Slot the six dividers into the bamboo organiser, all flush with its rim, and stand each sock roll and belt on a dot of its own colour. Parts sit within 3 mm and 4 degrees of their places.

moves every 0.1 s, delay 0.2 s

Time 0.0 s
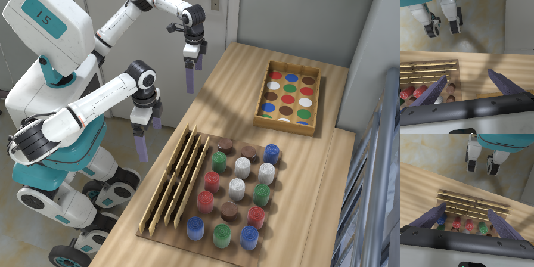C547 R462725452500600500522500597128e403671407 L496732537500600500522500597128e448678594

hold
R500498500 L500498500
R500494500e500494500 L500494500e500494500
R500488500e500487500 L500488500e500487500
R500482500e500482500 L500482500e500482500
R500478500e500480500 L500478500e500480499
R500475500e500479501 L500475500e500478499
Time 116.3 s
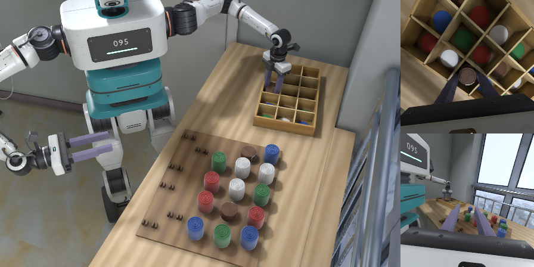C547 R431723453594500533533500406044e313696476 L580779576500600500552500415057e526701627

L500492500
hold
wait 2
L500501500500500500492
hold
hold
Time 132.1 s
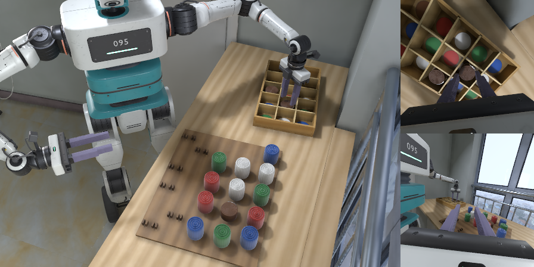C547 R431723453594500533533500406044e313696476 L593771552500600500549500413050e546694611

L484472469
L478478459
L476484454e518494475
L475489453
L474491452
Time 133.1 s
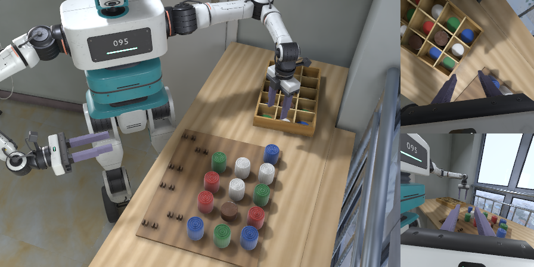C547 R431723453594500533533500406044e313696476 L572753514501600500549500413067e560685588

L475498452
L474499451
L474500451499499500500e498485448
L475501452
L475502452
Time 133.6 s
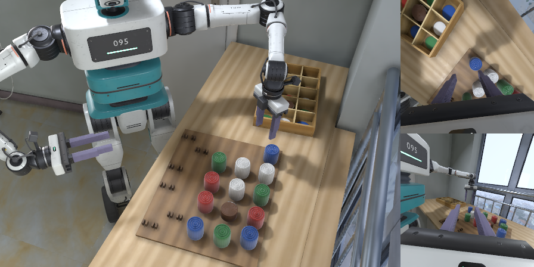C547 R431723453594500533533500406044e313696476 L557752487500600500549500413067e564677561

L474504452
L474504452
L474505452
L475507452
L475509452
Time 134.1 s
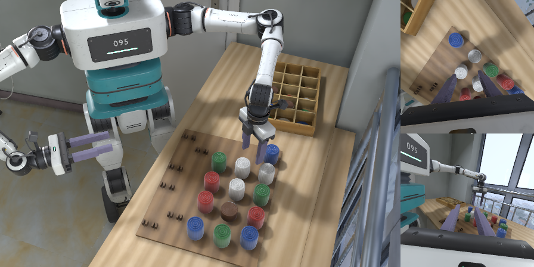C547 R431723453594500533533500406044e313696476 L543754460500600500550500413067e558673533

L475510453
L476513455
L478515458
L484517468
L491516480
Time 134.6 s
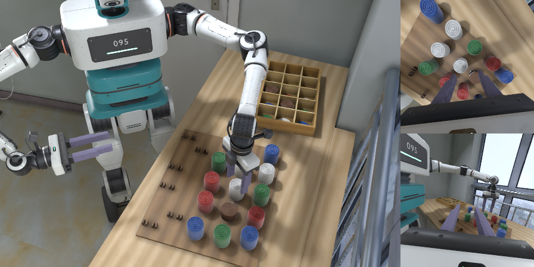C547 R431723453594500533533500406044e313696476 L529759435500600500550500413067e541678507

L497510491
L500503497
hold
hold
L501500500
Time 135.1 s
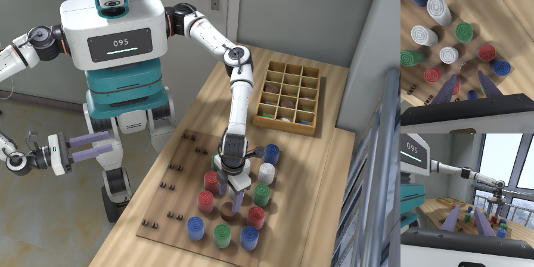C547 R431723453594500533533500406044e313696476 L523765425500600500550500413067e531683498

hold
L501500500
L501500500
L501500500
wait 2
L500508500
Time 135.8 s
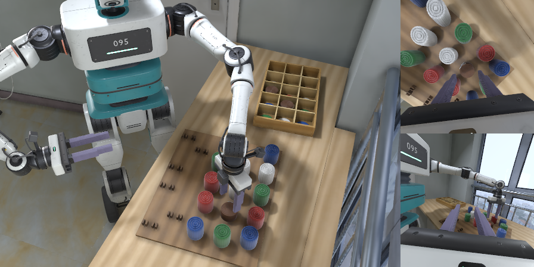C547 R431723453594500533533500406044e313696476 L524765425500600499550499413067e531683498

L499516500500501500500
L499523500
L500526500
L500523500
L500516499500500500500
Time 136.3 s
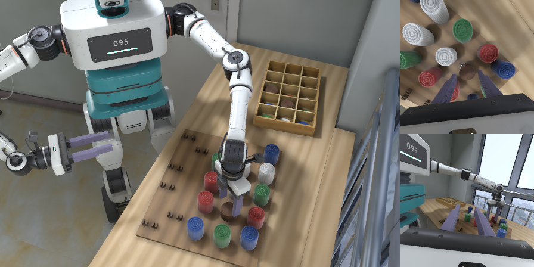C547 R431723453594500533533500406044e313696476 L524773425500600500549500413067e530686498

L500508500
hold
hold
L500500500
hold
hold
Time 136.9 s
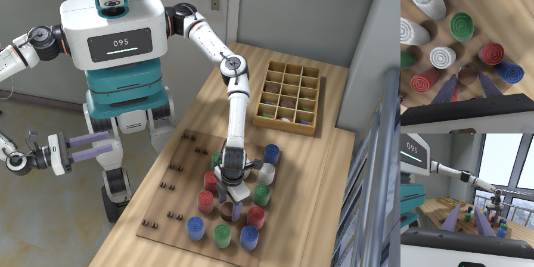C547 R431723453594500533533500406044e313696476 L524779425500600500549500413067e528691497

L499500500
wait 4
L501500500
hold
hold
hold
L501500500500500500485
hold
hold
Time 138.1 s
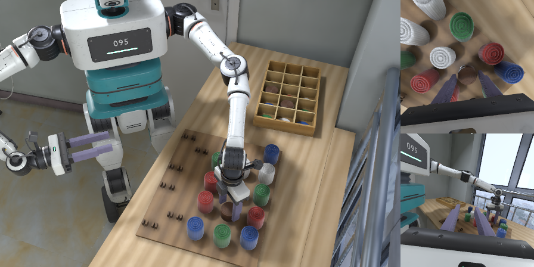C547 R431723453594500533533500406044e313696476 L524779425500600500549500413067e528691497

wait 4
L500500500500500500496
hold
hold
L500489500
L500476500
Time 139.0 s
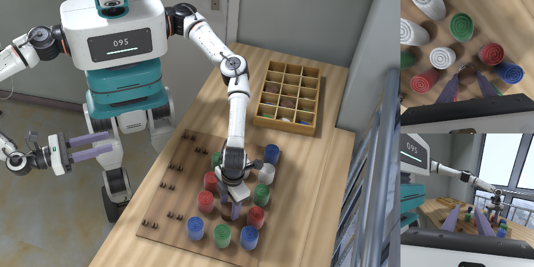C547 R431723453594500533533500406044e313696476 L524779425500600500549500413055e528691497

L500461500
L501454503
L508458516e521472516
L517470531e532474528
L524483541
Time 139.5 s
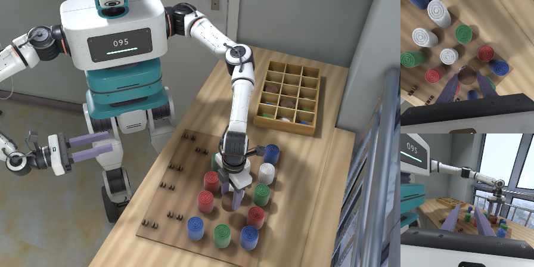C547 R431723453594500533533500406044e313696476 L524761426500600499549499413055e532682499

L526493546
L527499548
L528501548
L528500548
L527501549
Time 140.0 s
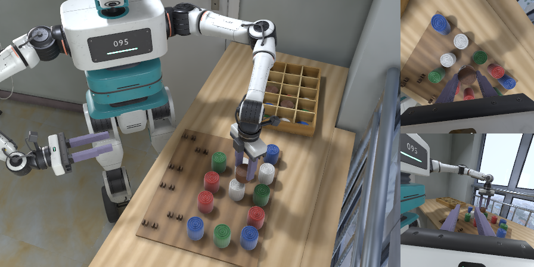C547 R431723453594500533533500406044e313696476 L539755452500600499549499413055e554673525

L527500548
L527500548
L527500547
L526500547
L527500548
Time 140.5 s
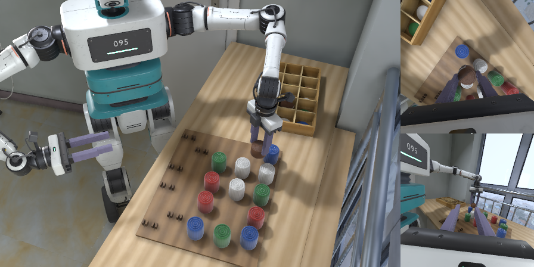C547 R431723453594500533533500406044e313696476 L553755475500600499549499413055e562675547

L527500548
L527500547
L527500547
L527500547
L527500547
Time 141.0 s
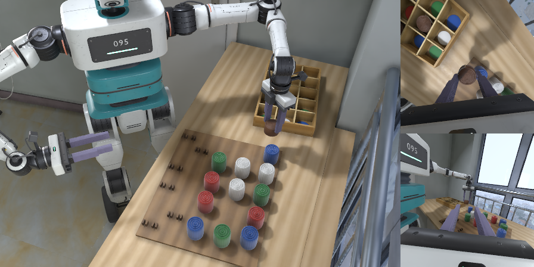C547 R431723453594500533533500406044e313696476 L568755501500600499549499413055e563681574

L526500547
L526500547501500500500e485514532
L527500547e484516529
L527500547
L527500548
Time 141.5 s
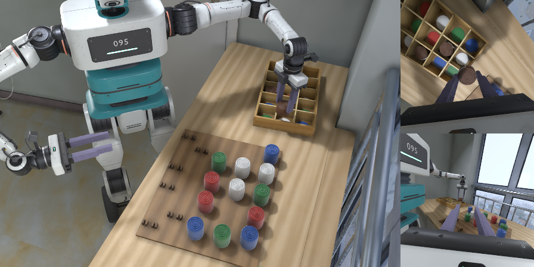C547 R431723453594500533533500406044e313696476 L583755527500600499549500413055e556689596

L527500548
L527500547e488508515
L527500546
L527500547
L527500547
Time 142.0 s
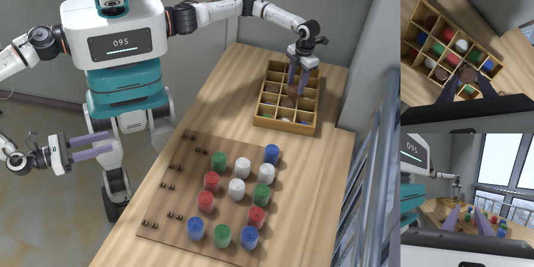C547 R431723453594500533533500406044e313696476 L598755554499600499549500413055e548694608

L527499547
L527499547e500499501
L527500547e502500498
L527501546e506497494
L527504545e510494490
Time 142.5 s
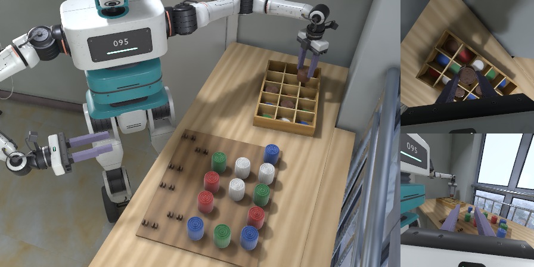C547 R431723453594500533533500406044e313696476 L613755580499600499549500413055e545694612

L525507541e511495487
L519512530
L512515517
L506510507
hold
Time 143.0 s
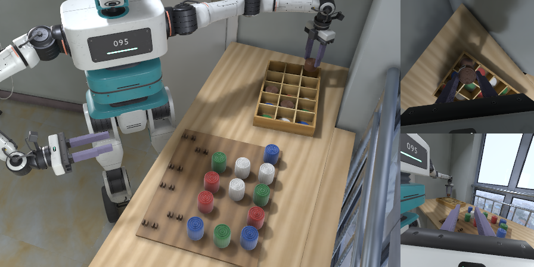C547 R431723453594500533533500406044e313696476 L625760601499600499549500413055e550692606

hold
hold
L501503501502500497500
L502505501503500494500
L502507500504501492500
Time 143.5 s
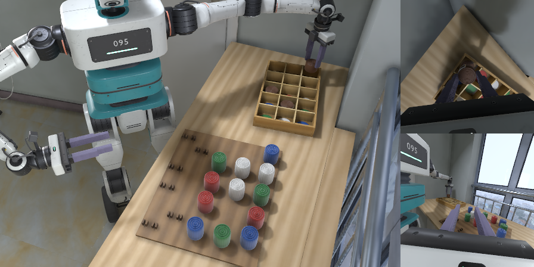C547 R431723453594500533533500406044e313696476 L626762602501600500549500413055e551692605

L503510500504501491500
L502515500504500493500
L501519500503500495500
L501517499501500497500e495508503
L500512500e498508500
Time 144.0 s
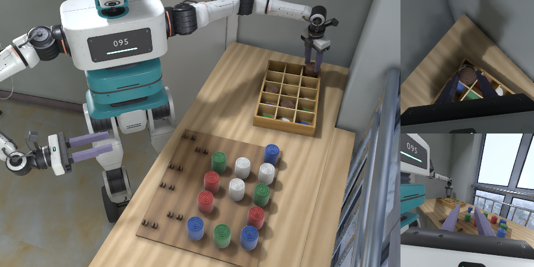C547 R431723453594500533533500406044e313696476 L627768602514599509548500412055e545695612

L500507500
L500505500
L500503499
L499503500
L498502499
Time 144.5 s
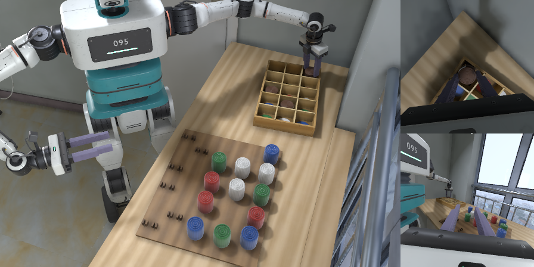C547 R431723453594500533533500406044e313696476 L627774602516598509548500412055e544698613

L497501499
L498501499498500504500
L499502500495500509500
L500504500494500511500
L500504500495500510500
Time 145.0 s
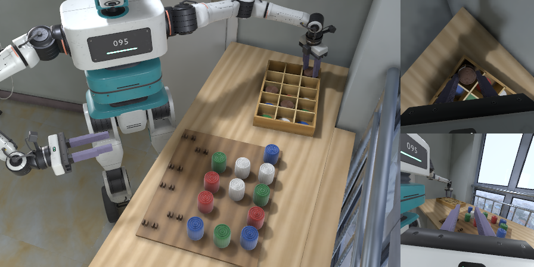C547 R431723453594500533533500406044e313696476 L627775602512599506548500412055e544698612

L500501500497500506500
hold
hold
hold
L501503500500500500490
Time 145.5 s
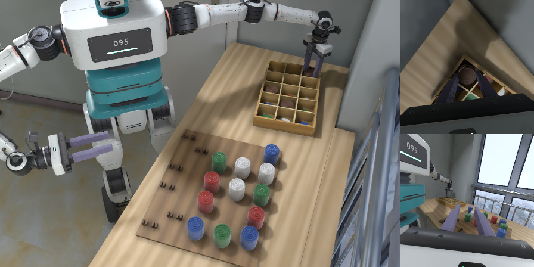C547 R431723453594500533533500406044e313696476 L627776602500600500548500412055e552696601

L502506501
L501506500
L500506500
hold
hold
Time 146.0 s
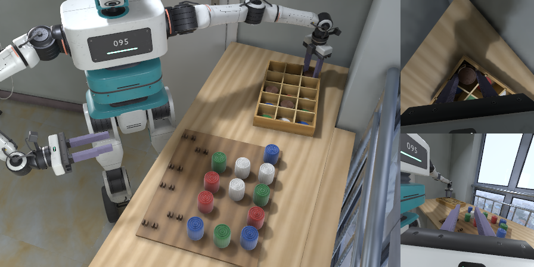C547 R431723453594500533533500406044e313696476 L627778602500600500548500412054e553697599

hold
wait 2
L501502500500500500510
L501502500500500500503
hold
hold
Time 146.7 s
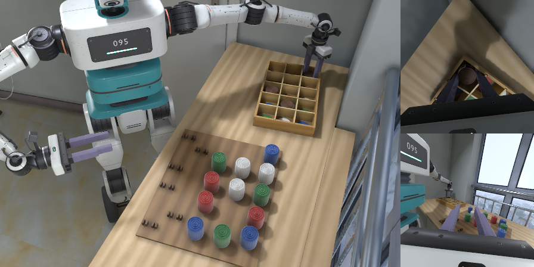C547 R430723453594500533533500406044e313696476 L627778602500600500548500412054e553697599

hold
hold
L500501500
hold
hold
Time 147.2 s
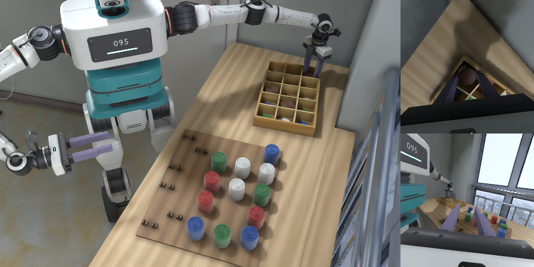C547 R431723453594500533533500406044e313696476 L627779602500600500548500412057e554697599

L500495500
L500491500
hold
L500498500
hold
hold
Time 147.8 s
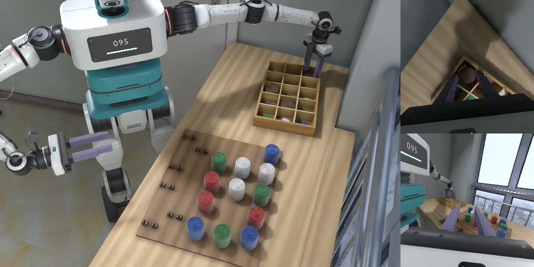C547 R431723453594500533533500406044e313696476 L627776602500600500548500412057e553696600

L500503500
L500505500
L500505500
L500505500
hold
hold
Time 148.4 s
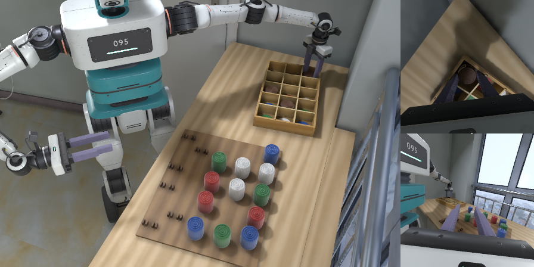C547 R431723453594500533533500406044e313696476 L627778602500600500548500412057e553697599

hold
L500500500500500500460
L500500500500500500460
L500500500500500500460
hold
L500500500500500500490
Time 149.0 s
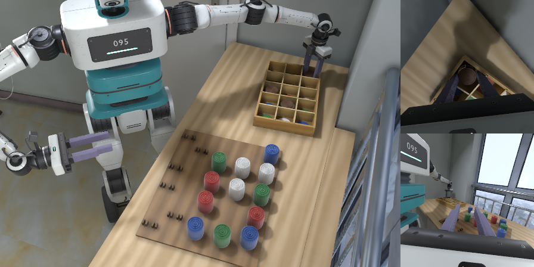C547 R431723453594500533533500406044e313696476 L627779602500600500548500412054e553697599

L500500500500500500490
L500500500500500500490
hold
hold
hold
hold
hold
L500500500500500500510
L500500500500500500503
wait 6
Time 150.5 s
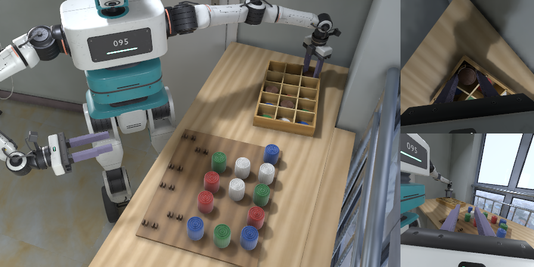C547 R431723453594500533533500406044e313696476 L627779602500600500548500412057e553697599

L500495500
L500490500
L500492500
hold
hold
L500500500500500500492
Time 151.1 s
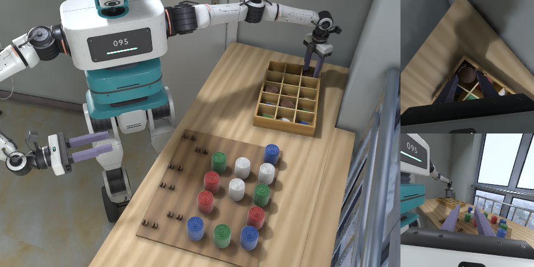C547 R431723453594500533533500406044e313696476 L627776602500600500548500412057e553696600

L500500500
hold
hold
hold
L500496500
L500492500
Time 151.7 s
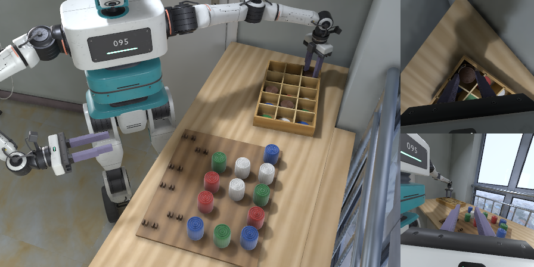C547 R431723453594500533533500406044e313696476 L627776602500600500548500412049e553696600

L499488500
L500487500
L500492500
hold
hold
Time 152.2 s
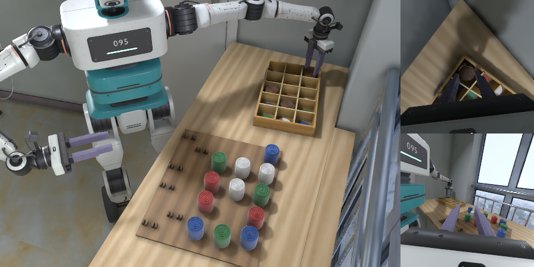C547 R431723453594500533533500406044e313696476 L627771602500600500548500412049e553694601

L499489499500500500518
L496478496500502500500e495498509
L487474484500507500500
L478475471500512500500
L472479463500516500500
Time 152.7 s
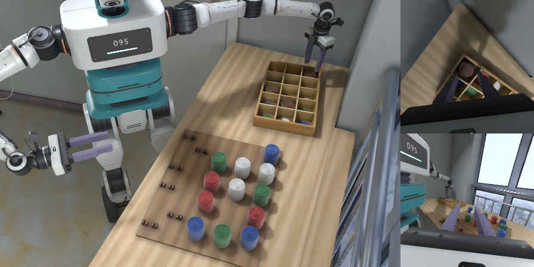C547 R431723453594500533533500406044e313696476 L625763598500600500544500410067e550693606

L468484459500518501500e487503515
L466488457500519501500e491505510
L466491456499519501500e493504507
L466493457499519501500e496501504
L465494457499519502500e499500501
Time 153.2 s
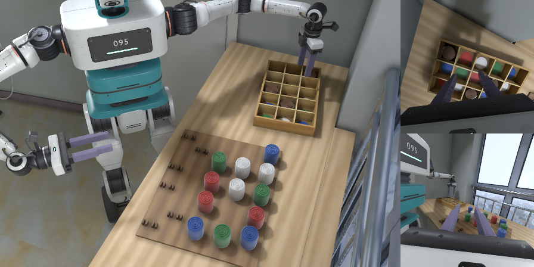C547 R431723453594500533533500406044e313696476 L608754577501600501512501401067e543694615

L465495456499519502500e502500498
L465495456499519501500e505499495
L464496456500519501500e507498493
L464497457500519501500e510498489
L465498457499519501500e512498486
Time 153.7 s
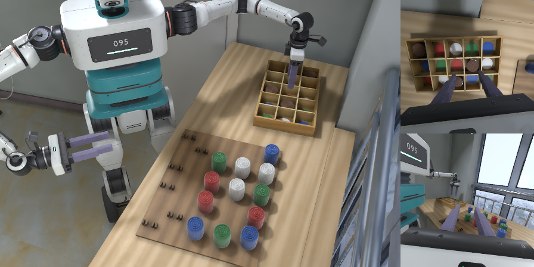C547 R431723453594500533533500406044e313696476 L591751556501600500480501402067e543694614

L465499457499519501500
L464500458499518501500
L464500459500518501500
L464501459500519501500
L464502458499519501500
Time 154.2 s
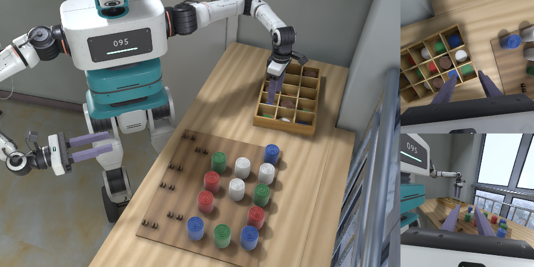C547 R431723453594500533533500406044e313696476 L571751533501600500447501415067e550691606

L464503459499518501500
L464504459499518501500
L464505459500518501500
L464506460500518500500
L464507460499518500500e508488451
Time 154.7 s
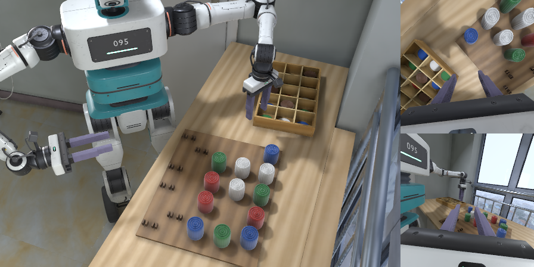C547 R431723453594500533533500406044e313696476 L551752510500600500421500439067e560684587

L464507460499518501500e505486450
L465508460499518501500
L465510461499518500500
L465513463499517500500
L468515465499516501500
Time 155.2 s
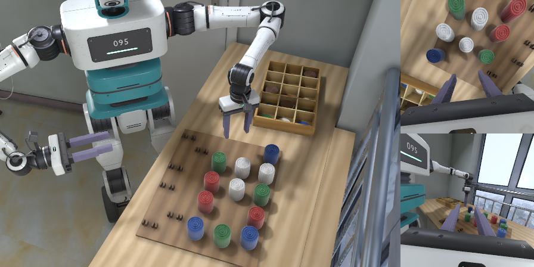C547 R431723453594500533533500406044e313696476 L531757489500600501405500470067e564678558

L476517474499512501500
L485516483499508500500
L494510492
hold
hold
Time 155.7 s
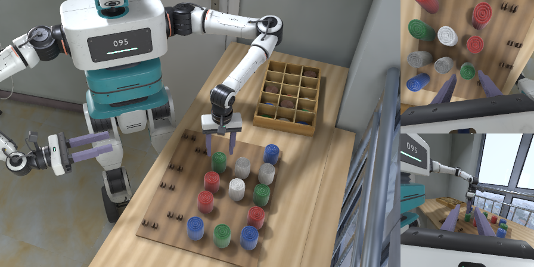C547 R431723453594500533533500406044e313696476 L517765474500600501400500493067e559678534

hold
L500500500
hold
L500504500
L500511501
L500516501
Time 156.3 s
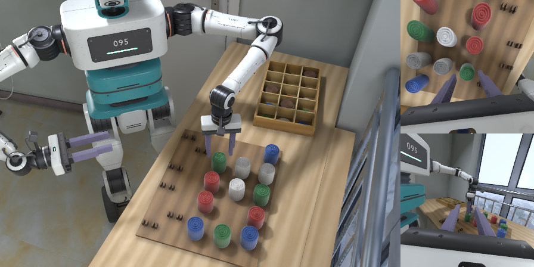C547 R431723453594500533533500406044e313696476 L517765474500600500400500492067e559679534

L500517500e499503497
L500512500
hold
hold
L500500500
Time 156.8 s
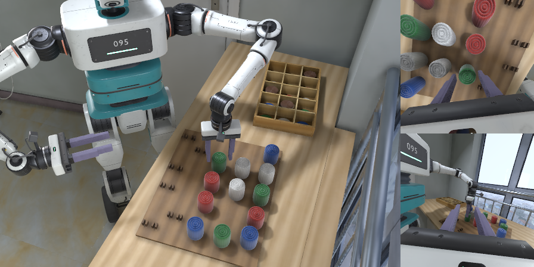C547 R431723453594500533533500406044e313696476 L517772475500600500400500492067e558681533

hold
L500500500500500500483
hold
hold
hold
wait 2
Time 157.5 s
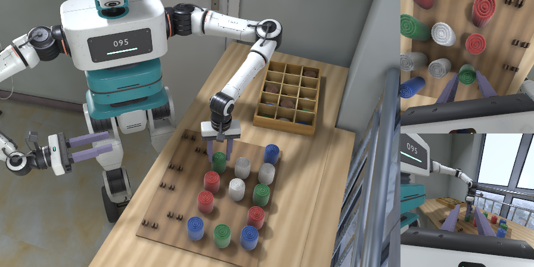C547 R431723453594500533533500406044e313696476 L517773475500600500400500492052e558681533

L500500500500500500497
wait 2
L500489500
L500476500
L500463500
L502456502
L513459511
L526470521
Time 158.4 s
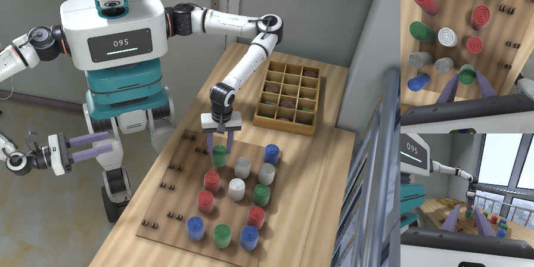C547 R431723453594500533533500406044e313696476 L518760475500600499400500492052e559678535

L536483528
L541493532501499500500e508505547
L542498533e505507548
L542500533500499500500e501509547
L542501533
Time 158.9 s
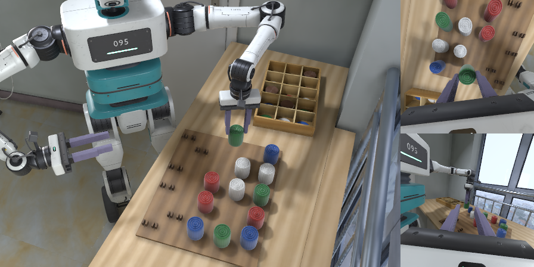C547 R431723453594500533533500406044e313696476 L535749488500600500400500491052e564676555

L542500533501499500500
L542500533
L543500533500499499500
L543501534500499499500
L542500533
